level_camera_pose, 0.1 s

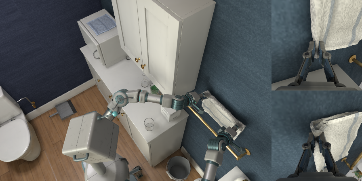R 447 1091 476, 70 37 61, -32 93 -20, 8. L 321 1096 677, 84 37 39, -31 93 -21, 7. Base. Camera 1600, -8 83 56, 100 9 0
R612773369570537561468593480008 L580774419584537539469593479007 B500500500

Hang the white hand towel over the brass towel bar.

R615781371571534561471594482005 L584782421585534540471594481004
